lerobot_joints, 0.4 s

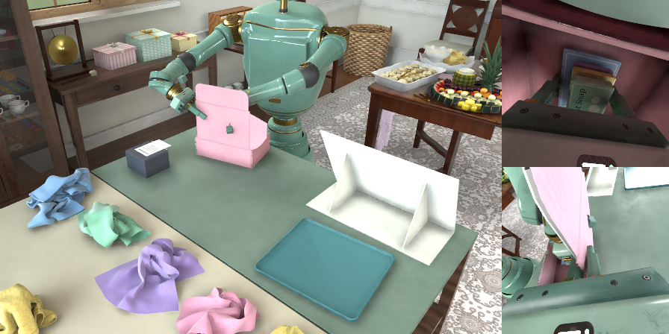R joints 77 22 -51 51 142 -100 -46, 628 -94 962, -9 84 -53, 99 11 0, 8. L joints 91 1 -105 60 114 -86 85, 554 -2 797, 0 0 -100, 0 -100 0, 84. Torso joints 269. Base. Camera 1888 688 1625, -78 -36 -52, -43 90 1
{"right_j1.pos": 77.2, "right_j2.pos": 22.2, "right_j3.pos": -50.8, "right_j4.pos": 50.8, "right_j5.pos": 141.7, "right_j6.pos": -100.4, "right_j7.pos": -46.1, "right_grip.pos": 8, "left_j1.pos": 90.9, "left_j2.pos": 1.4, "left_j3.pos": -104.7, "left_j4.pos": 59.9, "left_j5.pos": 114.1, "left_j6.pos": -86.0, "left_j7.pos": 85.0, "left_grip.pos": 76, "t1.pos": 269.2, "forward.pos": 0.0, "left.pos": 0.0, "turn_left.pos": 0.0}

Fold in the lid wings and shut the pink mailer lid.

{"right_j1.pos": 77.1, "right_j2.pos": 22.1, "right_j3.pos": -50.7, "right_j4.pos": 50.5, "right_j5.pos": 141.6, "right_j6.pos": -100.5, "right_j7.pos": -46.6, "right_grip.pos": 0, "left_j1.pos": 90.8, "left_j2.pos": 1.4, "left_j3.pos": -104.6, "left_j4.pos": 59.9, "left_j5.pos": 114.2, "left_j6.pos": -86.0, "left_j7.pos": 85.0, "left_grip.pos": 89, "t1.pos": 269.4, "forward.pos": 0.1, "left.pos": -0.1, "turn_left.pos": 0.0}
